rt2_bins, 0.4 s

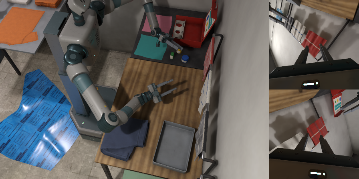R 687 -108 1032, 79 61 9, -53 61 59, 50. L 688 229 1032, 79 -61 9, 53 61 -59, 50. Base. Camera 676 -1079 2436, -14 53 -84, 97 22 -2

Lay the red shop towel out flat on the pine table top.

0 169 134 124 111 107 137 155 169 139 121 144 106 120 155 128 128 128
